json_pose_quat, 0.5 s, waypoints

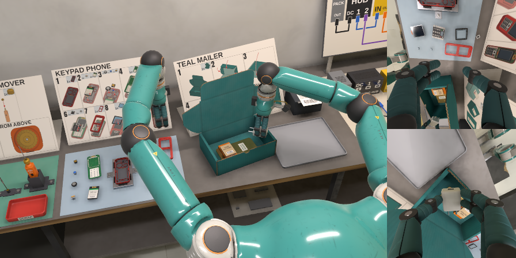R 566 -60 129, -1 2 -100, -86 52 2, 33, tips 0 -26 146, 12 25 147, -12 25 147. L 648 285 188, -1 1 -100, 100 -2 -1, 42, tips 0 30 145, 12 -29 146, -12 -29 146. Base. Camera -371 311 1096, 72 -9 -69, -19 -98 -6
{"right": {"position": [0.566, -0.060, 0.129], "rotation": [0.000, 0.492, -0.871, -0.012], "gripper": 0.033, "thumb": [0.000, -0.026, 0.146], "index": [0.012, 0.025, 0.147], "middle": [-0.012, 0.025, 0.147]}, "left": {"position": [0.648, 0.285, 0.188], "rotation": [0.005, -0.713, -0.701, 0.001], "gripper": 0.042, "thumb": [0.000, 0.030, 0.145], "index": [0.012, -0.029, 0.146], "middle": [-0.012, -0.029, 0.146]}, "base": [0.000, 0.000, 0.000]}

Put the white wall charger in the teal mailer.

{"right": {"position": [0.591, -0.033, 0.118], "rotation": [0.000, 0.720, -0.694, -0.005], "gripper": 0.019, "thumb": [0.000, -0.014, 0.142], "index": [0.012, 0.016, 0.145], "middle": [-0.012, 0.015, 0.145]}}
